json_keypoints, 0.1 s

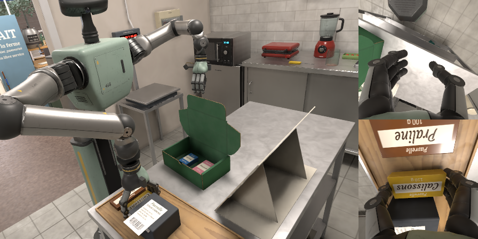R 400 -315 897, 1 0 -100, 31 95 0, 106, tips 0 -64 145, 23 60 147, 0 59 147, -23 59 147. L 401 333 1085, -1 -17 -99, 0 99 -17, 46, tips 0 33 145, 23 -31 146, 0 -31 147, -23 -31 146. Base. Camera 854 -799 1516, -42 79 -44, 90 42 -11
{"right": {"points": [398.9, -314.7, 1017.0, 380.3, -374.3, 896.8, 419.4, -254.7, 897.3], "thumb": [0.0, -64.1, 145.5], "index": [23.0, 59.6, 146.8], "middle": [0.0, 59.4, 146.9], "ring": [-23.0, 59.3, 146.7]}, "left": {"points": [402.4, 353.2, 1203.7, 401.2, 365.8, 1079.9, 401.5, 300.7, 1090.8], "thumb": [0.0, 33.0, 145.4], "index": [23.0, -30.9, 146.4], "middle": [0.0, -30.7, 146.7], "ring": [-23.0, -31.5, 146.4]}, "base": [0.0, 0.0, 0.000]}

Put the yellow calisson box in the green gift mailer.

{"right": {"points": [399.0, -315.2, 1055.3, 382.8, -367.6, 935.0, 417.2, -262.2, 935.6], "thumb": [0.0, -52.6, 147.8], "index": [23.0, 52.0, 147.8], "middle": [0.0, 51.8, 147.9], "ring": [-23.0, 51.7, 147.7]}, "left": {"points": [402.1, 353.4, 1203.8, 401.0, 365.9, 1080.0, 401.2, 300.8, 1091.0], "thumb": [0.0, 33.2, 145.7], "index": [23.0, -30.3, 146.4], "middle": [0.0, -31.4, 146.5], "ring": [-23.0, -31.2, 146.4]}}
